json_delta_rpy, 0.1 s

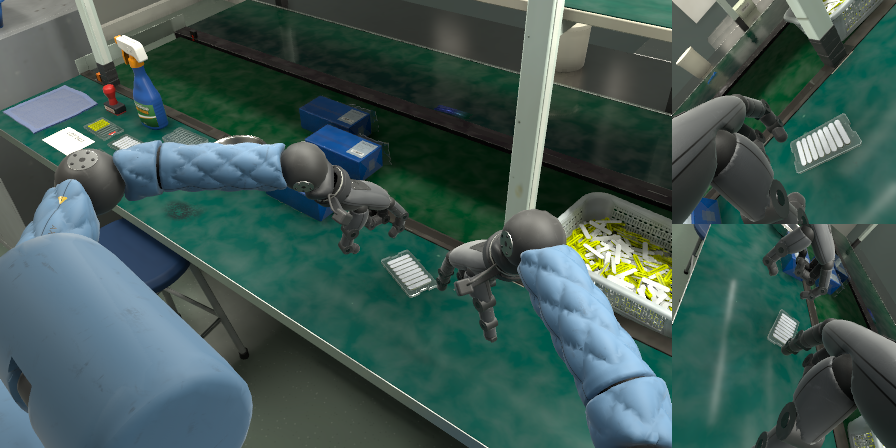R 666 -2 104, -2 -3 -100, 45 89 -3, 70, tips 17 -12 122, 29 105 124, 6 44 75, -13 40 66. L 707 215 87, 1 2 -100, -97 23 0, 37, tips 17 -10 114, 27 -83 115, 6 -44 75, -13 -40 67. Camera 95 -333 807, 54 55 -64, 67 -74 -9

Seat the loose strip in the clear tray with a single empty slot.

{"done": true}
